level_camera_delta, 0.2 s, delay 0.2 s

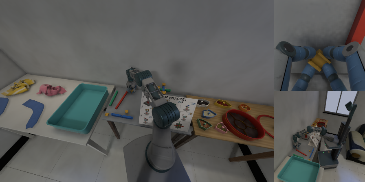R -57 789 718, 2 100 3, -57 -1 82, 24, tips 0 -22 157, 22 0 157, 0 21 158, -21 0 157. Base. Head -15 48. Camera 1552, 0 74 67, 100 0 0

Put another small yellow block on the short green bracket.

R506440497500496501485t500510496i483500491m500482491r517500492 B500500500
